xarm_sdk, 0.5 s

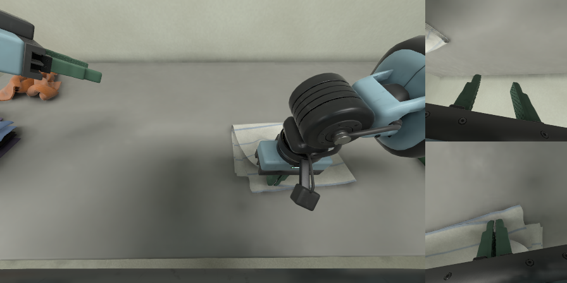R 387 -139 31, 3 0 -100, -1 100 0, 3. L 538 252 210, 57 -49 -66, 64 76 0, 51. Base. Head 0 52. Camera 229 0 371, 62 0 -78, 0 -100 0
right.set_servo_cartesian([386.6, -139.5, 30.7, 179.8, 1.6, -179.5])
right.set_gripper_position(21)
left.set_servo_cartesian([537.6, 252.0, 209.8, -179.7, 48.7, 140.1])
left.set_gripper_position(391)
base.move(0.0, 0.0, 0.0)
head.move(0.0, 51.5)

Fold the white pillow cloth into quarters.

right.set_servo_cartesian([426.6, -147.9, 126.3, 179.5, 10.3, -178.5])
right.set_gripper_position(9)
left.set_servo_cartesian([537.4, 252.7, 211.8, -179.6, 54.2, 132.4])
left.set_gripper_position(367)
base.move(-0.1, -0.2, 0.0)
